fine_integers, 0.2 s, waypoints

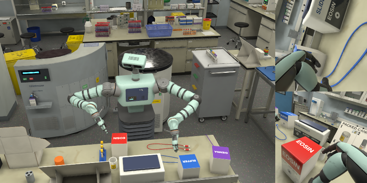R 350 -274 188, 4 47 -88, 99 7 8, 61, tips 13 -11 103, 13 89 104, 5 37 63. L 542 233 86, 13 31 -94, -95 31 -2, 19, tips 13 -17 91, 14 -61 91, 5 -36 62. Base. Camera 1935 -246 1427, -86 12 -50, 14 99 -1
34981,-27415,18797,-18817,-20640,-5493,6061,1271,-1051,10324,1319,8871,10369,524,3670,6263,54222,23294,8627,-16677,23008,2588,1899,1341,-1715,9069,1375,-6109,9123,531,-3638,6227,0,0,0

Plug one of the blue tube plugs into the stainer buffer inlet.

34979,-27421,18790,-18816,-20637,-5492,6018,1261,-1069,10343,1349,8908,10381,522,3672,6275,56493,27364,7286,-16097,22278,3522,1938,1359,-1658,9085,1339,-6120,9123,533,-3639,6238,-3,4,-3
